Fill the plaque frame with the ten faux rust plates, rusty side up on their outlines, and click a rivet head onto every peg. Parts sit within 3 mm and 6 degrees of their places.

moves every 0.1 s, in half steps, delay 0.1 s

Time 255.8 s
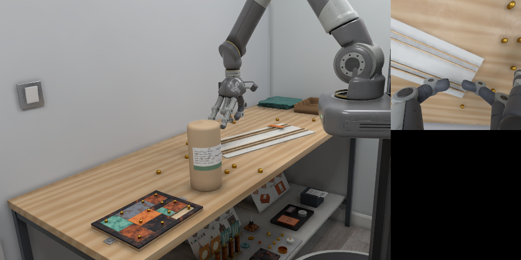C516 R532596614499600499439499420024t500475658i530625657m500522660r470625656e578452568

R585518597
R585518597502498499500
R586518595
R585518597
R587518597
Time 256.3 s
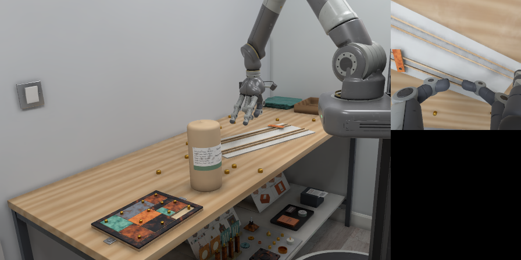C516 R559602644500600500440499420024t500475658i530625657m500522660r470625656e587458586

R586518595
R581520589
R578524586502498501500
R566530575
R554536561e512540545
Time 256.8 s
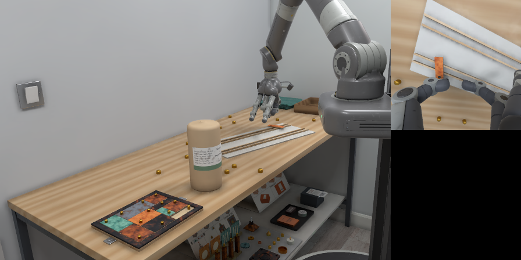C516 R579607666499600499441499419024t500475658i530625657m500522660r470625656e595465599

R531538536e501534534
R512536516e500526523
R503520505e499514510
R500506500e498502501
Re498498499
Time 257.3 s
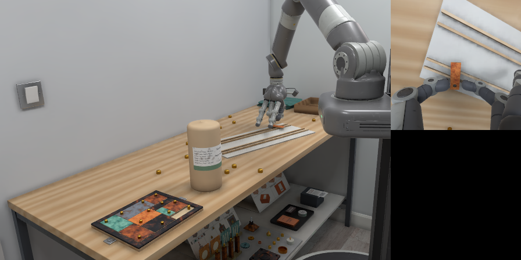C516 R585615674499600500441500419024t500475658i530625657m500522660r470625656e597473608

hold
hold
R500510500
R501520498502500499500
R500524500
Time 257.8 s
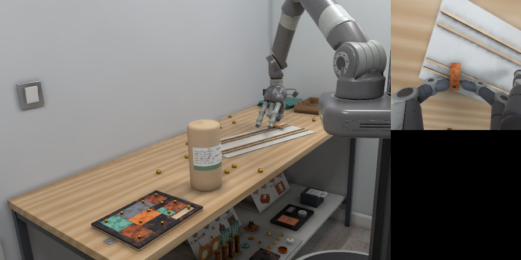C516 R585618673500600501441501419024t500475658i530625657m500522660r470625656e597474609

R500522500
R500514500
R500506500
hold
R500502500t500504500m500496500
Rt500505500m500495500
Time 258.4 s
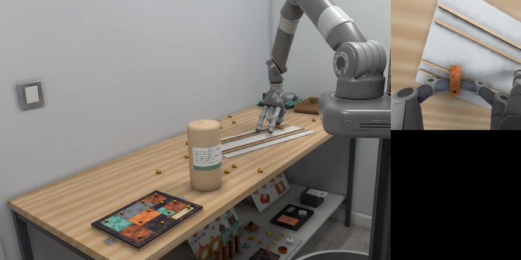C516 R585621673500600501441501419024t500475658i530625657m500522660r470625656e596476610

Rm500495500
Rt500504500m500495500
Rt500499500i500499501m500498499r500499501
Ri500496503r500495504
Ri500494505m500498498r500493506
